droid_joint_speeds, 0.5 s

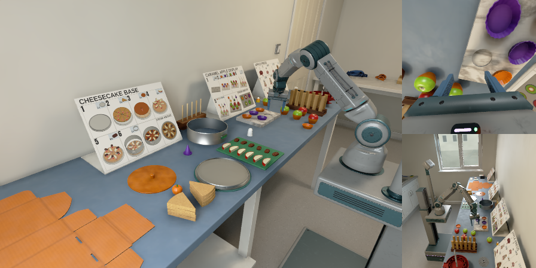R joints -5 44 -44 91 27 45 23, 590 -287 63, 10 -25 -96, 92 38 0, 73. Torso joints 481. Base. Camera 0 1135 544, 58 -70 -42, -76 -65 3

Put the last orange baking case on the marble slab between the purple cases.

[0.25, -0.45, 0.18, 0.60, -0.10, -0.07, -0.75, 0.33, 0.000, 0.000, 0.000, 0.000]
